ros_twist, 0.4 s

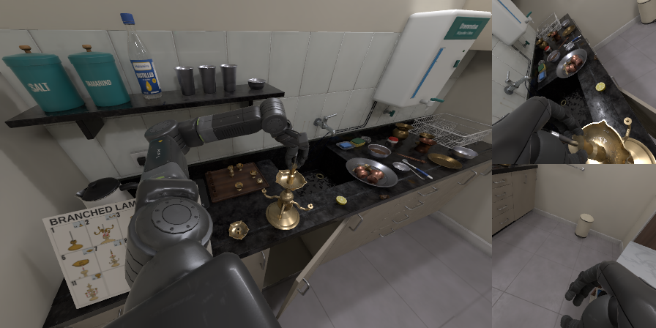R 96 -732 221, 9 32 -94, 96 -27 0, 19, tips 15 30 124, 23 64 125, 7 64 125, -10 40 66, -22 39 59. L 426 365 301, 0 0 -100, -100 8 0, 16, tips 16 -32 124, 24 -62 125, 6 -63 125, -10 -40 62, -21 -40 56. Base. Head 57 38. Camera 35 71 664, 43 66 -61, 84 -54 0

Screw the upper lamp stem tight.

right_twist: {linear: {x: 0.000, y: 0.000, z: 0.000}, angular: {x: 0.00, y: 0.00, z: 0.00}}
right_gripper: {position: 0.019}
right_thumb: {thumb_x: 0.000, thumb_y: 0.000, thumb_z: 0.000}
right_index: {index_x: 0.000, index_y: 0.000, index_z: 0.000}
right_middle: {middle_x: 0.000, middle_y: 0.000, middle_z: 0.000}
right_ring: {ring_x: 0.000, ring_y: 0.000, ring_z: 0.000}
right_little: {little_x: 0.000, little_y: 0.000, little_z: 0.000}
left_twist: {linear: {x: 0.003, y: 0.002, z: -0.002}, angular: {x: 0.02, y: -0.02, z: -1.60}}
left_gripper: {position: 0.001}
left_thumb: {thumb_x: 0.000, thumb_y: 0.000, thumb_z: 0.000}
left_index: {index_x: 0.000, index_y: 0.000, index_z: 0.000}
left_middle: {middle_x: 0.000, middle_y: 0.000, middle_z: 0.000}
left_ring: {ring_x: 0.000, ring_y: -0.002, ring_z: -0.008}
left_little: {little_x: -0.002, little_y: -0.001, little_z: -0.005}
cmd_vel: {linear: {x: 0.000, y: 0.000}, angular: {z: 0.000}}
head: {pan: 0.00, tilt: 0.00}
